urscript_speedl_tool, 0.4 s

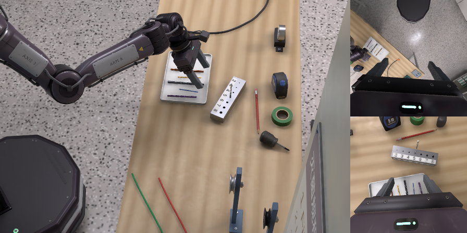R 44 1372 1172, 46 87 -16, -24 -5 -97, 80. L -255 1021 1417, 0 100 0, -54 0 84, 110. Camera 2295, -2 80 59, 100 3 0

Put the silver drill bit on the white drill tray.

speedl(in_tool([0.043, 0.017, -0.011, -0.13, 0.71, 0.15]), a=5) # right
rq_move(70) # right
speedl(in_tool([0.000, 0.000, 0.000, 0.00, 0.00, 0.00]), a=5) # left
rq_move(0) # left
